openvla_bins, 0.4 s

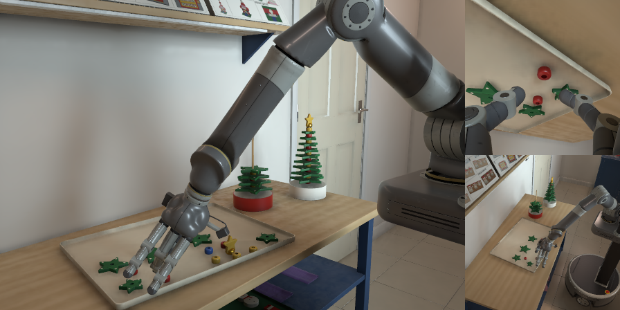R -159 245 926, -44 84 31, -29 20 -94, 48, tips 0 -37 176, 30 122 159, 0 34 178, -30 125 157. Base. Camera 482, -1 -98 -20

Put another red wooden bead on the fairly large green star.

129 145 130 128 126 128 62 128 132 128 128 128 128 128 123 128 128 128 128 128 128 128
